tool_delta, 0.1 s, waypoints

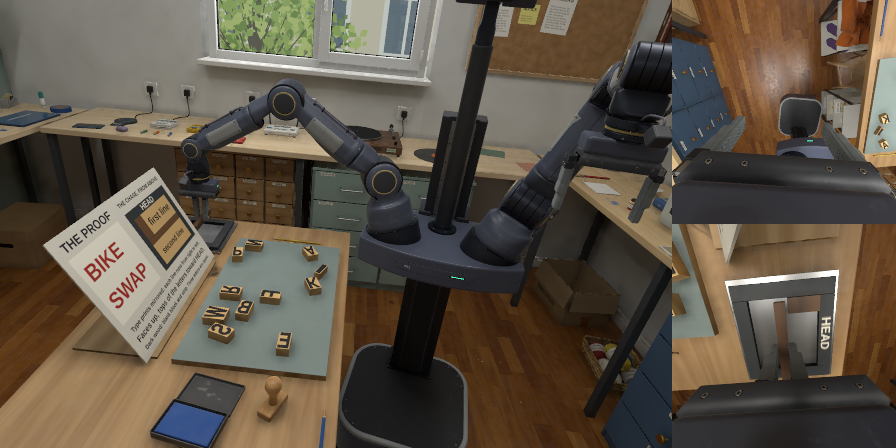R -375 595 1158, 0 100 0, -100 0 5, 13. L 463 252 628, 0 100 0, -96 0 28, 110. Base. Camera 667, 4 45 89, 100 -8 0

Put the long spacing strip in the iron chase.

R499502507499500500497 L500499500500500500500 B500500500
